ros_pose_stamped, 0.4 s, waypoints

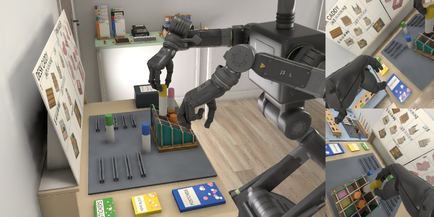R 493 39 238, -1 0 -100, 87 50 0, 20, tips 14 27 124, 24 63 126, 6 62 125, -10 43 56, -22 41 51. L 451 339 240, 0 0 -100, -97 26 0, 36, tips 15 -21 125, 24 -72 125, 7 -72 126, -10 -40 66, -22 -39 59. Base. Camera 693 1106 676, -17 -88 -44, -98 19 -2
right_pose: {position: {x: 0.4932, y: 0.0393, z: 0.2384}, orientation: {x: -0.499, y: -0.867, z: 0.000, w: 0.004}}
right_gripper: {position: 0.0201}
right_thumb: {thumb_x: 0.0143, thumb_y: 0.0272, thumb_z: 0.1243}
right_index: {index_x: 0.0239, index_y: 0.0625, index_z: 0.1255}
right_middle: {middle_x: 0.0062, middle_y: 0.0621, middle_z: 0.1249}
right_ring: {ring_x: -0.0104, ring_y: 0.0427, ring_z: 0.0559}
right_little: {little_x: -0.0219, little_y: 0.0414, little_z: 0.0512}
left_pose: {position: {x: 0.4511, y: 0.3395, z: 0.2397}, orientation: {x: 0.610, y: -0.792, z: 0.000, w: 0.001}}
left_gripper: {position: 0.0362}
left_thumb: {thumb_x: 0.0146, thumb_y: -0.0209, thumb_z: 0.1245}
left_index: {index_x: 0.0242, index_y: -0.0717, index_z: 0.1254}
left_middle: {middle_x: 0.0065, middle_y: -0.0725, middle_z: 0.1256}
left_ring: {ring_x: -0.0099, ring_y: -0.0402, ring_z: 0.0657}
left_little: {little_x: -0.0218, little_y: -0.0391, little_z: 0.0592}
base: {forward: 0.0000, left: 0.0000, turn_left: 0.000}

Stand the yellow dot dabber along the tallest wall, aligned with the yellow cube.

right_pose: {position: {x: 0.4941, y: 0.0386, z: 0.1894}, orientation: {x: -0.499, y: -0.866, z: 0.000, w: 0.005}}
right_gripper: {position: 0.0052}
right_thumb: {thumb_x: 0.0173, thumb_y: 0.0501, thumb_z: 0.1172}
right_index: {index_x: 0.0216, index_y: 0.0495, index_z: 0.1208}
right_middle: {middle_x: 0.0059, middle_y: 0.0531, middle_z: 0.1210}
right_ring: {ring_x: -0.0102, ring_y: 0.0424, ring_z: 0.0560}
right_little: {little_x: -0.0212, little_y: 0.0406, little_z: 0.0518}
left_pose: {position: {x: 0.4511, y: 0.3392, z: 0.2398}, orientation: {x: 0.610, y: -0.792, z: 0.000, w: 0.001}}
left_gripper: {position: 0.0372}
left_thumb: {thumb_x: 0.0147, thumb_y: -0.0202, thumb_z: 0.1245}
left_index: {index_x: 0.0242, index_y: -0.0714, index_z: 0.1254}
left_middle: {middle_x: 0.0065, middle_y: -0.0724, middle_z: 0.1255}
left_ring: {ring_x: -0.0100, ring_y: -0.0403, ring_z: 0.0657}
left_little: {little_x: -0.0216, little_y: -0.0391, little_z: 0.0593}
base: {forward: 0.0000, left: -0.0001, turn_left: 0.000}
